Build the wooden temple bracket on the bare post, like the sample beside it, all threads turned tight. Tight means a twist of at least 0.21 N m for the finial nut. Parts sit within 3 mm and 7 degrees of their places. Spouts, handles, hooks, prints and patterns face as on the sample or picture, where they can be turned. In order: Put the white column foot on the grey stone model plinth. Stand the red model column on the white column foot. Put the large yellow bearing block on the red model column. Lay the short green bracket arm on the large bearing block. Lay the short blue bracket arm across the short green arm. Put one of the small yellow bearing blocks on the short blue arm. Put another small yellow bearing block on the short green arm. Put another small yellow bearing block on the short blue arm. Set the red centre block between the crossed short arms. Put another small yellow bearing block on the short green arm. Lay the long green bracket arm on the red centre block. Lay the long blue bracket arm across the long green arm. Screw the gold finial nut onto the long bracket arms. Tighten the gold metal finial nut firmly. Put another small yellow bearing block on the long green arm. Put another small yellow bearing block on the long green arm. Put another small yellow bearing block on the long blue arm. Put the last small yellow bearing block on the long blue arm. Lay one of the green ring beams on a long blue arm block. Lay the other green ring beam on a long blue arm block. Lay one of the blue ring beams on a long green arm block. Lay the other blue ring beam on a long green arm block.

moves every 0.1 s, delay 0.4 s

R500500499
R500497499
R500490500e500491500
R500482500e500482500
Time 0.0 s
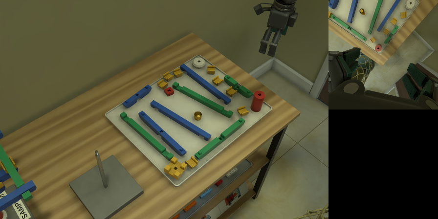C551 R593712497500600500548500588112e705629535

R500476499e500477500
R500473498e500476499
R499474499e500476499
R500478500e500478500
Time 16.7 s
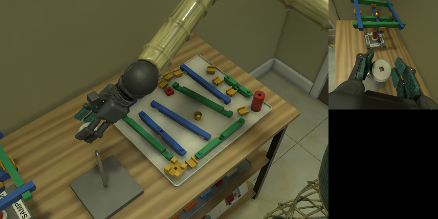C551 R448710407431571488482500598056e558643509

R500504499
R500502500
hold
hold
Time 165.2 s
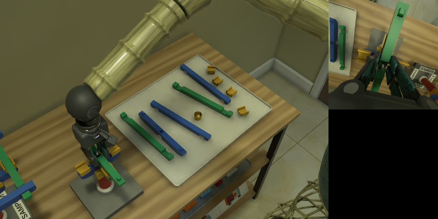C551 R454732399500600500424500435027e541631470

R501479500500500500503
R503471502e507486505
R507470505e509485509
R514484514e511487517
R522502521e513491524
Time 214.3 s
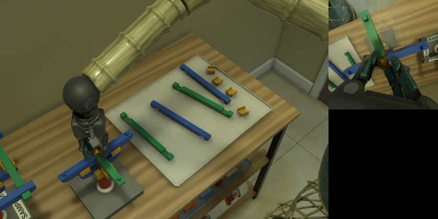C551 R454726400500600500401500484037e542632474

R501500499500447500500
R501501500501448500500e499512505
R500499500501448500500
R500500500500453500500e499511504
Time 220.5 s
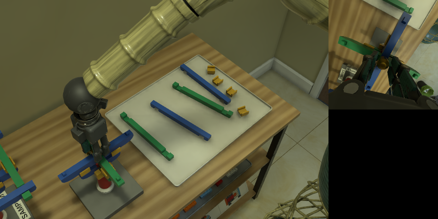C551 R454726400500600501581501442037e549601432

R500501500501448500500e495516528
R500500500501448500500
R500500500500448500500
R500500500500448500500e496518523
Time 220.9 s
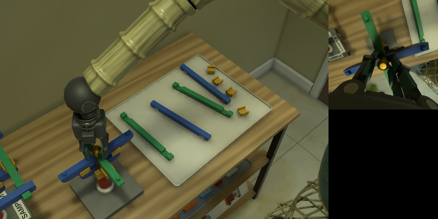C551 R454726400500600501600500506037e547606445

R500500500501448500500
R499500500501447500500e496519519
R500500499500448499500
R501501500500448499500
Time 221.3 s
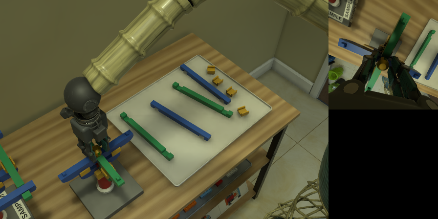C551 R454726400499600500559500581037e545612456

R500500500500452500500e497516514
R500500499500459500500
R500500500500471500500
R500500499500486500500
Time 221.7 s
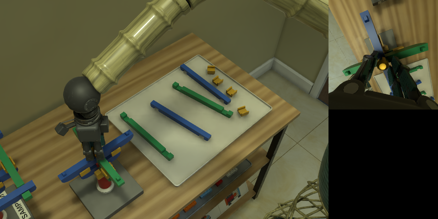C551 R454726400500600500484500599037e544620465

hold
hold
R501500500500500500479
hold
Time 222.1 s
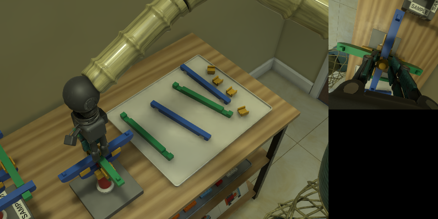C551 R453726400500600500430500572037e543626469

R500500500
hold
hold
hold
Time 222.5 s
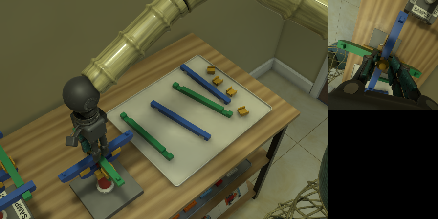C551 R453726400500600499428500569033e543626470

R499500501500516501500e500497498
R499500501500532501500
R499500501500544500500e502486488
R500500500500551500500e502484485
R500500500500554500500
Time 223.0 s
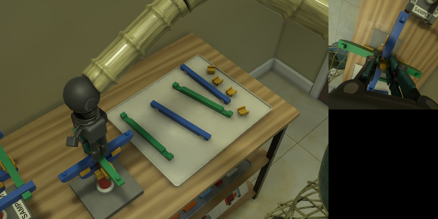C551 R454726400500600499430501571027e543626470

R500500501500553500500e503482482
R500499501500547500500
R500499501500539500500e503488486
R500499501500528500500
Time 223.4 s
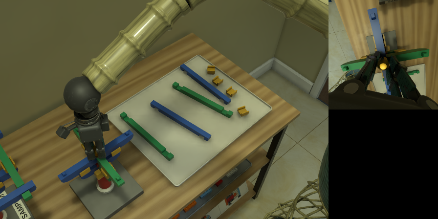C551 R454726400500600499490500599027e544621465

R500499500500519500500
R500499500500514500500
R500499500500514500500
R500499500500514500500
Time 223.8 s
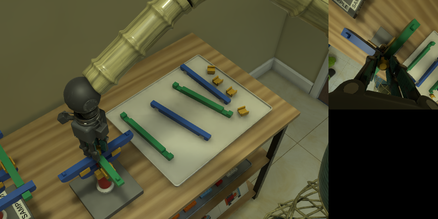C551 R454726400500600500548500588027e545614458

R500499500500513500500e501496496
R500499500501510500500
R500499500500507500500
R500499500500505500500
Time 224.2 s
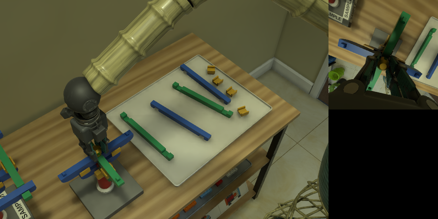C551 R454726400500600500570500572027e546612455

R500499500500505500500
R500499500500505500500
R500499500500505500500
R500499500500508500500
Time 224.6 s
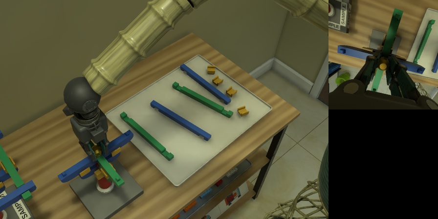C551 R454726400500600500579500562027e546610453

R500499500500512500500e501497496
R500500500500497500500
hold
hold
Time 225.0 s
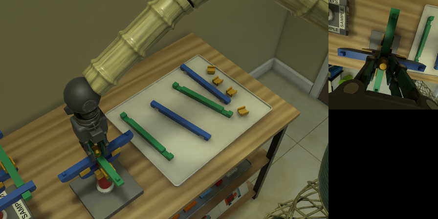C551 R454726400500600500583500556027e546610452

hold
hold
R500500500500502500500
R500500500500504500500
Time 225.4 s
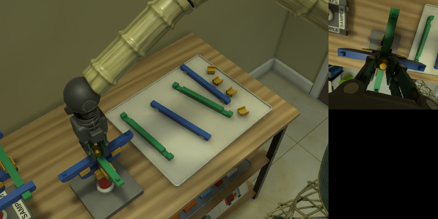C551 R454726400500600500582500557027e546610452

R500500500500505500500
R500500500500505500500
hold
R500500500500503501500
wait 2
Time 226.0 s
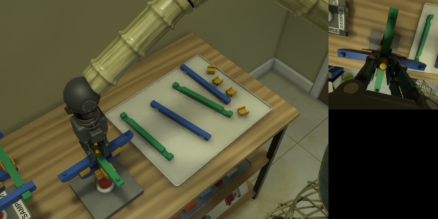C551 R454726400500600500584500555027e546610452

R500500500500501500510
hold
hold
hold
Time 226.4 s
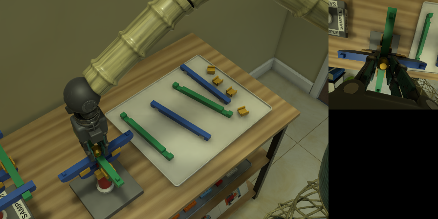C551 R454726400500600500585500553027e546609451

hold
hold
R500490500
R501479501500500500505
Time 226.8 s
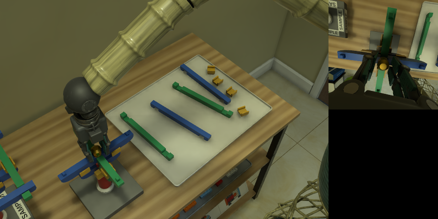C551 R454726400500600500585500552038e546609451

R505473505
R511475510
R518486520500499500500e515483521
R525500529500498500500e516486529
R530510536500498500500e517488531
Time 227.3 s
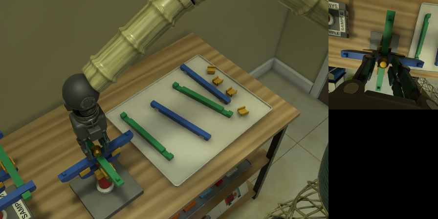C551 R454724400500600500586500552038e547607451

R533514539500498500500e519489532
R535515539500498499500e519490532
R535515539500498499500e519491531
R534516540500498500500e519492530
